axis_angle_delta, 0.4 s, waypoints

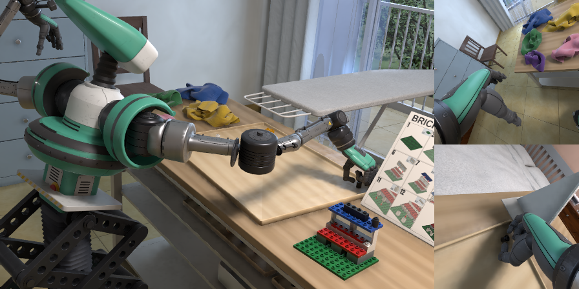R 655 -549 14, 0 1 -100, 39 -92 0, 14, tips 17 26 107, 17 68 107, 6 43 74, -10 40 66, -21 39 60. L 196 471 289, -2 0 -100, -90 -43 2, 96, tips 15 12 123, 21 -106 124, 4 -106 125, -13 -107 122, -28 -104 102. Base. Camera -658 -1230 719, 66 65 -39, 72 -70 5

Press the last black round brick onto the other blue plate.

right position: 0.0 0.0 -0.3; gripper: 1.3; thumb: 0.0 0.2 0.0; index: 0.0 -0.2 0.1; middle: 0.0 0.0 0.0; ring: 0.0 0.0 -0.1; little: 0.0 0.0 0.0
left position: 0.0 0.0 0.0
base: 0.0 0.0 0.0
